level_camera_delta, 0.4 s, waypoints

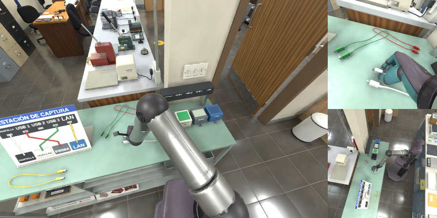R -247 819 435, -41 91 -2, -3 0 100, 0, tips 16 35 124, 16 56 125, 6 44 66, -10 41 58, -21 40 53. Base. Camera 1684, 0 77 64, 100 0 0

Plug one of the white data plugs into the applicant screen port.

R517458496498509500499t501511496i502489496m500501496r499501498l500501498 B500500500
